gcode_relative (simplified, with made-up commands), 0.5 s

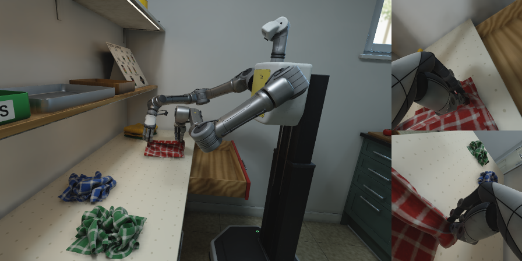R 689 -230 893, 18 -1 -98, -1 100 -1, 0, tips 19 50 132, 28 60 136, 6 59 135, -12 54 132. L 492 -238 894, 1 -8 -100, -10 99 -8, 0, tips 18 -46 133, 23 -59 135, 5 -58 135, -11 -53 131. Base. Camera 514 1059 1313, -8 -96 -26, -100 7 7

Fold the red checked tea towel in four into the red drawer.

T1 G91 G1 X1.9 Y-32.6 Z-37.8 A0.3 B3.1 C0.1 S0.0
T2 G91 G1 X1.7 Y-30.9 Z-37.8 A0.8 B0.1 C-0.1 S0.0
